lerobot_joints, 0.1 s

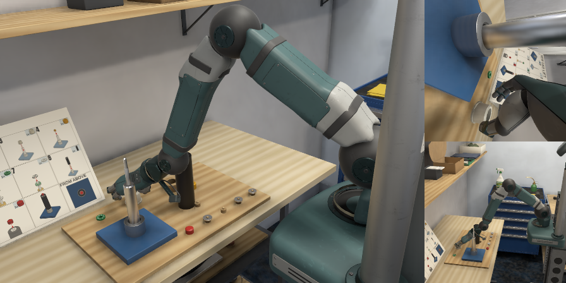R joints -20 46 111 -32 -59, 651 191 59, 63 -32 -71, 45 89 0, 58, tips 15 10 124, 21 83 125, 4 83 125. Torso joints 655. Base. Camera -250 625 665, 70 -57 -43, -65 -76 -5
{"j1.pos": -19.8, "j2.pos": 45.9, "j3.pos": 110.6, "j4.pos": -32.1, "j5.pos": -59.1, "grip.pos": 60, "thumb_x.pos": 15.2, "thumb_y.pos": 10.3, "thumb_z.pos": 124.1, "index_x.pos": 20.8, "index_y.pos": 82.7, "index_z.pos": 125.5, "middle_x.pos": 4.3, "middle_y.pos": 83.0, "middle_z.pos": 125.5, "t1.pos": 655.2, "forward.pos": 0.0, "left.pos": 0.0, "turn_left.pos": 0.0}

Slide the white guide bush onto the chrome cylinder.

{"j1.pos": -18.7, "j2.pos": 49.0, "j3.pos": 107.6, "j4.pos": -32.3, "j5.pos": -59.2, "grip.pos": 60, "thumb_x.pos": 15.2, "thumb_y.pos": 10.4, "thumb_z.pos": 124.2, "index_x.pos": 20.9, "index_y.pos": 82.3, "index_z.pos": 125.5, "middle_x.pos": 4.3, "middle_y.pos": 83.2, "middle_z.pos": 125.5, "t1.pos": 655.3, "forward.pos": 0.0, "left.pos": 0.0, "turn_left.pos": 0.0}
